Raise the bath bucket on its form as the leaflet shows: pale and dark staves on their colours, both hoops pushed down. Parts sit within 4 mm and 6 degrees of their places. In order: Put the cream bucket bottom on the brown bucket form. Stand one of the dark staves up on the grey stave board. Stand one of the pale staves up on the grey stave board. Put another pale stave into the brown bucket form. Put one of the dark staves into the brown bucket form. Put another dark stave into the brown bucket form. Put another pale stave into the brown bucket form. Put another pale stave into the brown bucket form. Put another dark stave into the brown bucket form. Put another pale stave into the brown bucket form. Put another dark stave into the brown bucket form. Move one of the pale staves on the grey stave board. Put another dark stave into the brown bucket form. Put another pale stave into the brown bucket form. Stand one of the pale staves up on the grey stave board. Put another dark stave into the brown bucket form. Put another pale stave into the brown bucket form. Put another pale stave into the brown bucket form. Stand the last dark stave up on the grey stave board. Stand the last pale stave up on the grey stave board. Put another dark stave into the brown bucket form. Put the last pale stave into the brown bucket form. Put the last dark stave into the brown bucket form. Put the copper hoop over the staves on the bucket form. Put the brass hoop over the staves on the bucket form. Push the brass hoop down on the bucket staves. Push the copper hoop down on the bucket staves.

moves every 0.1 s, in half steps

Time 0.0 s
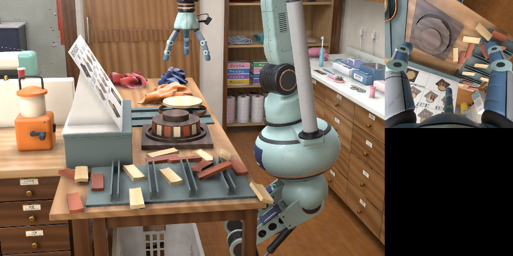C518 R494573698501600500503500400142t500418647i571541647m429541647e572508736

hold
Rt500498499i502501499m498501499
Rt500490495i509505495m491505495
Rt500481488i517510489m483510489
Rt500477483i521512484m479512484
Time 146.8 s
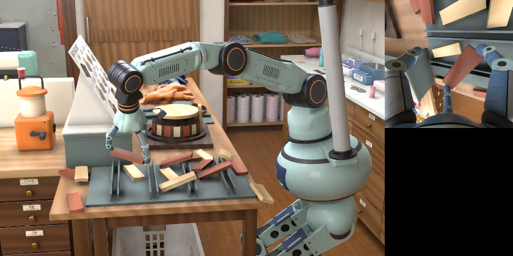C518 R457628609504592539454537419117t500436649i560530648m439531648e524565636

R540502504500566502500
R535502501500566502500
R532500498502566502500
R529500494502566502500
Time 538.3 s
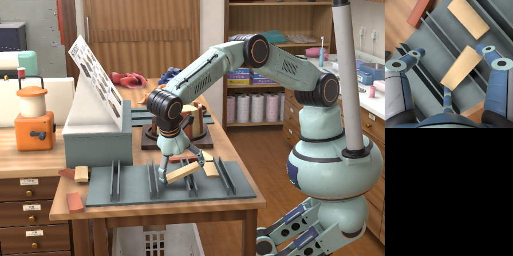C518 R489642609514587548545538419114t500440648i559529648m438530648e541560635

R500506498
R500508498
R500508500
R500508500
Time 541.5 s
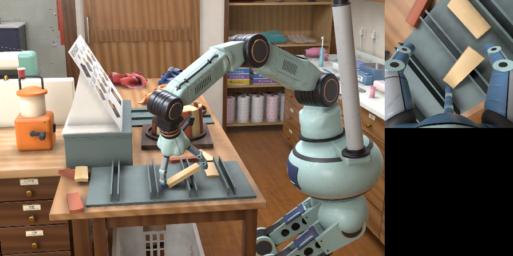C518 R489643609513587547544537418139t500422647i567539647m434538648e541559635

R499502496
R495492497m492510494
R493478495502498500500t500501500i499499500m495505497
R497470496505486503500t500512500i490494500m513489503
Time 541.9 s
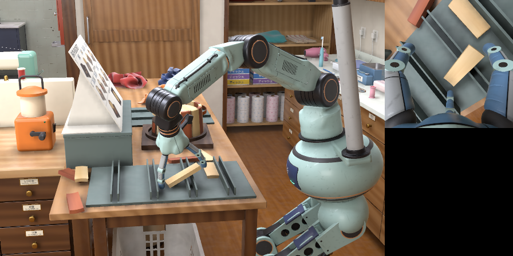C518 R488641608513587547545537419142t500422647i567539647m426548642e541560635

R505474495510470510500i490494500m516486504
R515478495516454517500i490495500m515488503
R524484497517442523500t500504500i490495500m512491501
R526488499516436528500t500503500i490494500m511493501
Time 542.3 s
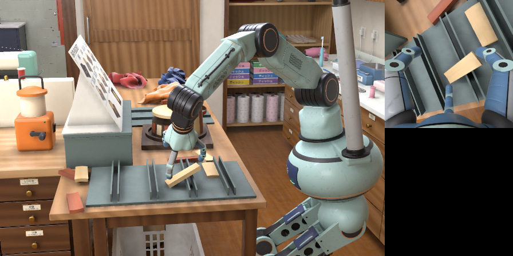C518 R490636608487582556562550440113t500435647i555532647m443533646e549549634

R528488499514434530500t500504500i490494500m511493501
R527488501510436531500t500505500i490494500m510494500
R525488501504436532500t500508500i490494500m510494500
R525488503500434533500t500509500i490494500m510494500
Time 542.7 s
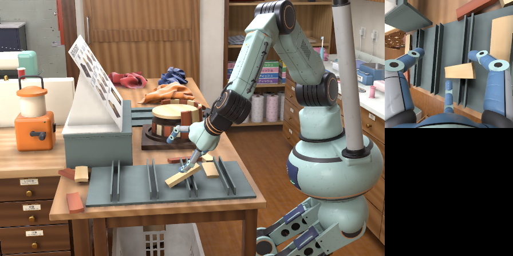C518 R494633608443570544569569478090t500441647i542524647m456525647e562534640

R527488505498434533500t500509500i490494500m510494500
R525490505494434532500t500509500i496497500m510495500
R523490504489436529500t500508500i495497500m505497500
R522490506487436529500t500511500m504498500
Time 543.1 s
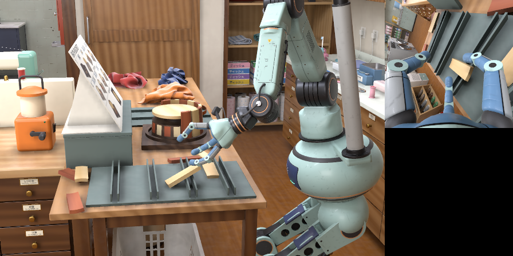C518 R499630608416554505554584505067t500453647i534519647m467519647e569524650

R520490506485438527500i499500500m501499500
R517496503485448519500t500507498i490494497m510494497
R512502500490464510500t500505500i499500500m501499500
R504504499495482507500t500508498i491495497m508495497
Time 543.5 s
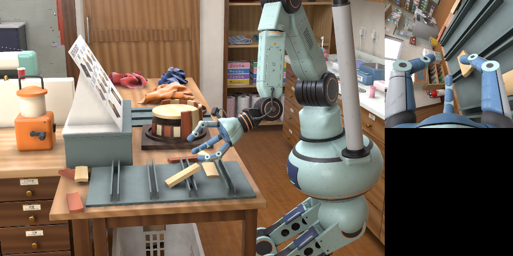C518 R503629607414541469538591514052t500462646i528516646m473516646e567522656

R500504500t500502501i504502501m496502501
R498504500498498500500
R498502500
Rt500499500
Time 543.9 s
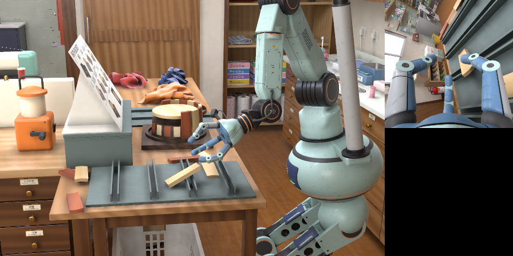C518 R503629607415539466537592514055t500464647i531517646m470517646e566523656

Rm499501500
hold
hold
R500508502502504500500
R501518504502506498500
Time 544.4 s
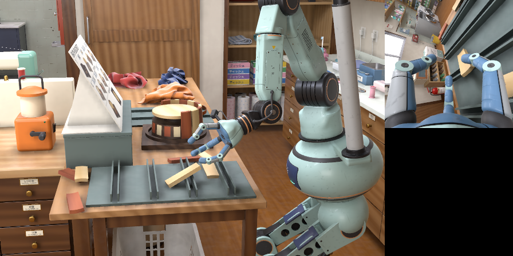C518 R503631608414540468537592514056t500464647i531518647m469518647e566523656

R501526504502506498500
R501528506502504498500
R501522504
R500512502
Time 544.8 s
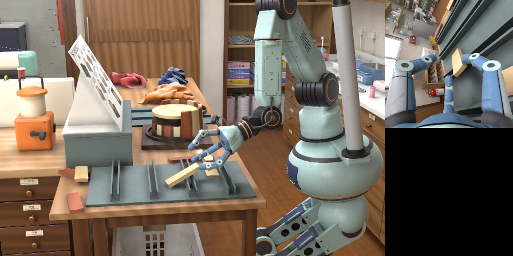C518 R503636609414541470539591514056t500464647i531518647m469518647e563526652

hold
hold
hold
R500504500
R500508500
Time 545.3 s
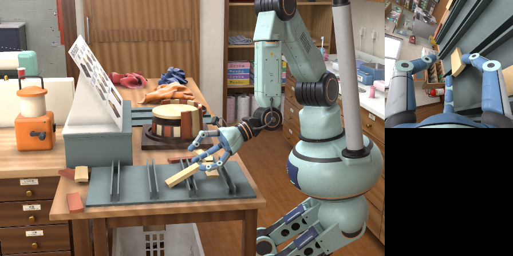C518 R503636609414541470539591514056t500464647i531518647m469518647e563527651

R500512502
R502514502
R502512502
R500510500
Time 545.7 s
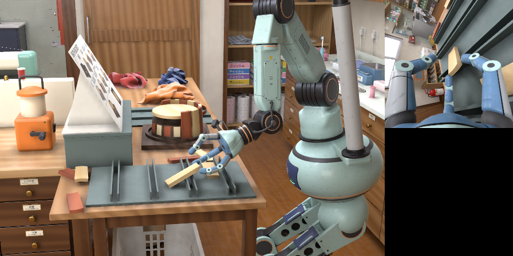C518 R503639609414541470539591514056t500464647i531518647m469518647e561529649

R500506500
hold
hold
Rt500512500i490494500m510494500
hold
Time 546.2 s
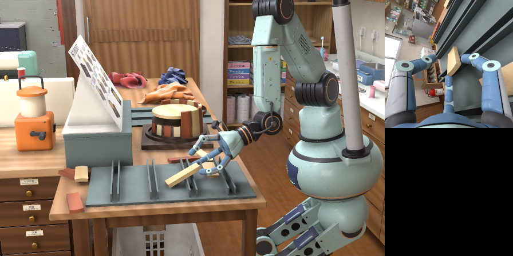C518 R503640609414541470539591514052t500467647i530517647m470517647e561529649

Rt500512500i489494500m510494500
Rt500502499i497499499m503498499
Rt500502498i493497497m507497497
Rt500505497i488495494m512495494
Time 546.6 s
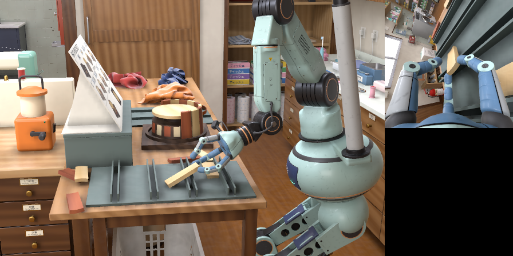C518 R503640609414541470539591514037t500476646i525512647m475512647e561529649

hold
hold
Rt500501499
hold
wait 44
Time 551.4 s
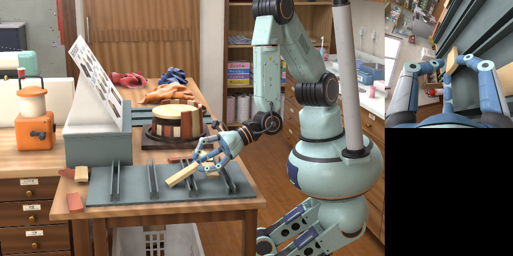C518 R503640609414541470539591514031t500481643i524510645m476510645e561529649

R491488498504502489500
R483476495510502476500
R475464495513500463500
R473462495516500456500
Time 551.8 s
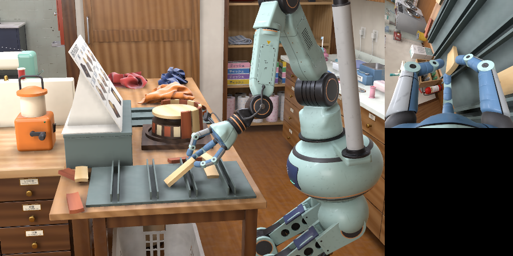C518 R499635608424559475556580520031t500481643i524510645m476510645e566522658

R474466491515500460500
R480476490512500467500
R480484494509500474500
R482484493509500474500
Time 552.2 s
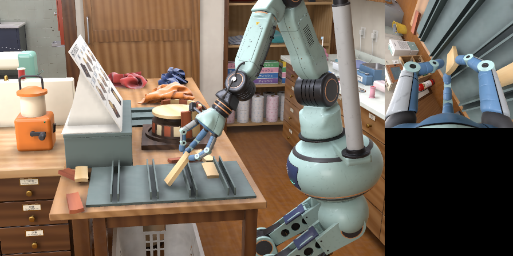C518 R495630607440577480573563525031t500481643i524510645m476510645e570518665

R480484492509500474500
R480486492510498476500
R489492494507498482500
R497498496
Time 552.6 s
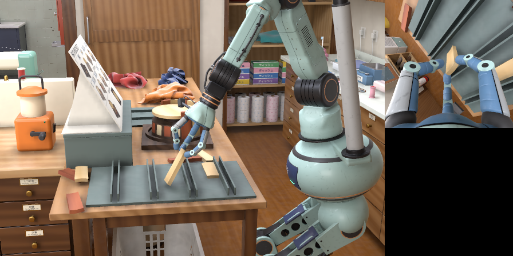C518 R492628605452586484581551529031t500481643i524510645m476510645e568519665

hold
hold
hold
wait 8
R500488500
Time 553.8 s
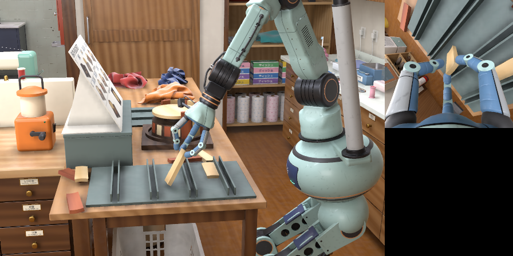C518 R492628605452586484581551529031t500481643i524510645m476510645e568519665

R500474502500502498500
R499466515499508496500
R498464531501518494500
R495474560502538489500
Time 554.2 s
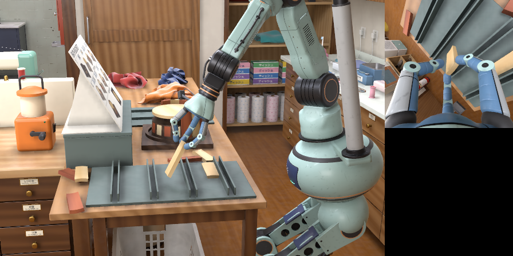C518 R492622608453587487584549523031t500481643i524510645m476510645e571517668

R493488587501554485500
R491494600501562484500
R489496602501564484500
R489496602499564484500
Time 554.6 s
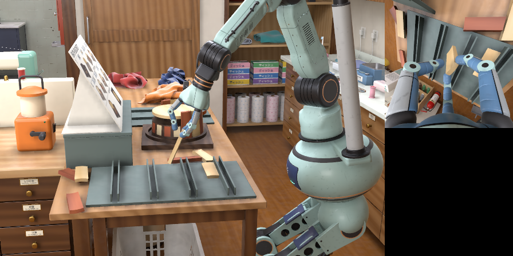C518 R491620629462592506591538485031t500481643i524510645m476509645e572516672

R490496604497564482500
R488494604495566483500
R488494606493566485500
R490496604491564487500
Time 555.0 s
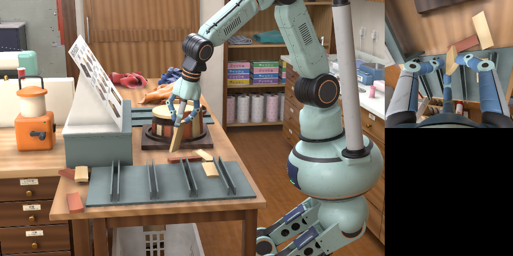C518 R489619652479597516577526441031t500481643i524510645m476509645e570516676

R490496606489564488500
R489496608488564488500
R490496606488562490500
R491496602487560494500
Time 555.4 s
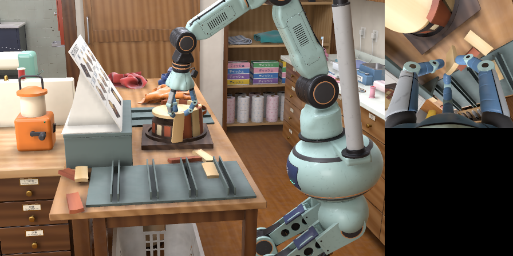C518 R487618674495599512543513411031t500481643i524510645m476509645e567517682

R493496597487558494500
R493500571491542496500
R496506542496524499500
R497508517
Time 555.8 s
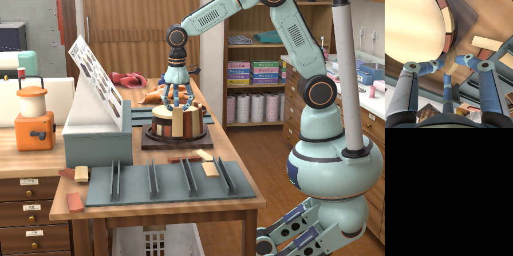C518 R486618690500600505512505401031t500481643i524509645m476509645e565518686

R499506506
R500504502
hold
hold
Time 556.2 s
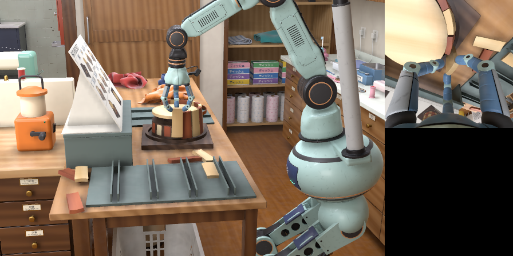C518 R486619691500600506512506401031t500481643i524510645m476509645e565518686

hold
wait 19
R499502504
R499504506498500498500
R500506508
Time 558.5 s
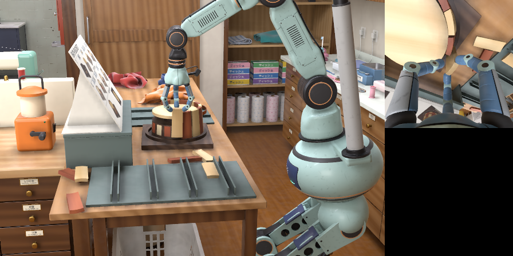C518 R486619691500600505512505401031t500481643i524510645m476509645e564518686

R500506510498500498500
R500506508496500499500
R500504508
R500504508
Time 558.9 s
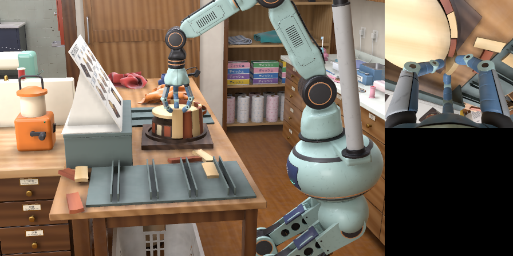C518 R486620693501600502512502401031t500481643i524510645m476509645e563518687

R500506508
R501508504
R500508500
R500508500
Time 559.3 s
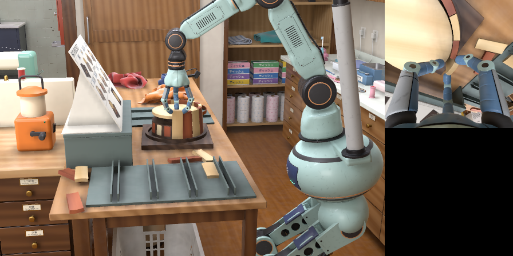C518 R486622694501600503512502401031t500481643i524510645m476509645e563519688

R500508500
R500508500
R500508500
R500508500
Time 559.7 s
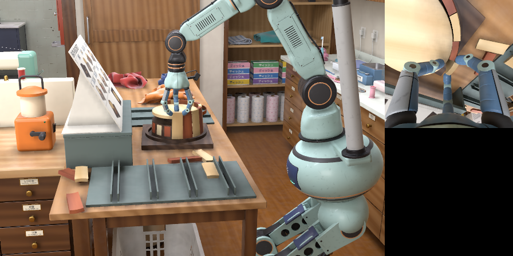C518 R486624694501600503512502401031t500481643i524510645m476509645e562519688

R502506500
R502506500
R500500500
hold
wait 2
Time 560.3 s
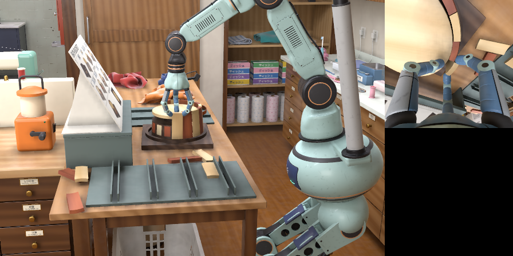C518 R486624694501600503512502401030t500481643i524509645m476509645e562519688

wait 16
R501500504t500502499i486496495m514497495
R500500508t500506497i482494492m518494492
R500500508t500500499i488497496m512497496
R499500506t500489504i498503500m501503500
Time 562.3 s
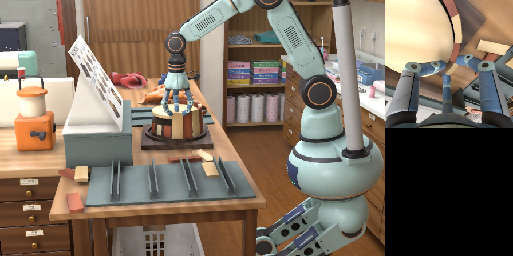C518 R486624695501600502512502401028t500485641i523510645m476507645e562519688

Rt500481506i506507502m493508502
R499500504t500484504i507507501m492508502
Ri508505501m493509501
R500498500i504502500m498505500
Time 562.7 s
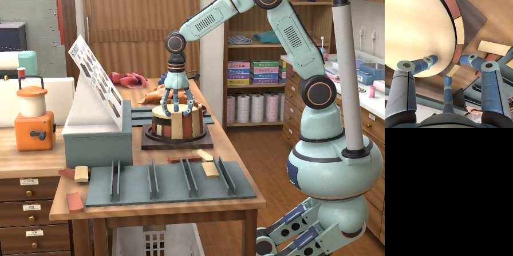C518 R486624696501600503512502401053t500466647i530517647m469516647e562519688

R500490500i501500500m500502500
R500480498m501500500
R502470498
R503462495500506500500t500498500i501501500m499500500
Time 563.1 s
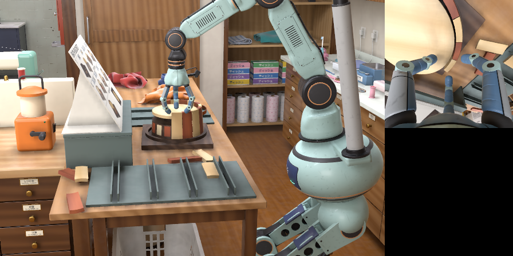C518 R486620695501600503512502401055t500465647i531518647m469518646e563518688

R510462488502524500500
R518466476506544501500t500499500
R524472469508562500500
R528478466508570498500
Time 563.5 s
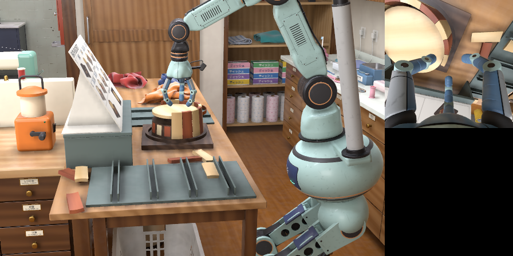C518 R490613691502600506482506402057t500463647i532518647m468518646e569516686

R528486464509576496500
R529494462509576494500
R529498462507576493500
R530500464505576493500
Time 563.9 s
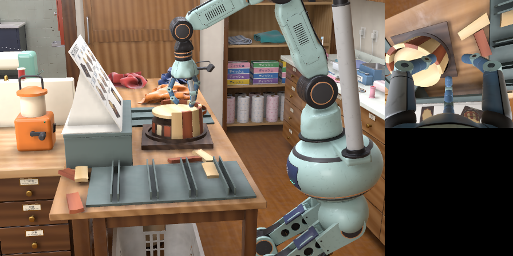C518 R496611683510599510433514427057t500464647i532519647m468518646e570515684

R530502464505578493500
R528504466504576491500
R521518471502576489500
R514534479500574490500
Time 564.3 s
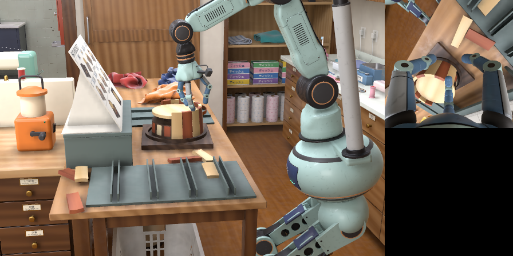C518 R502612676520598505405521476057t500464647i532519647m468518646e569516683

R511548486500574490500
R510554490498574490500
R511556492496574491500
R509554492496572491500
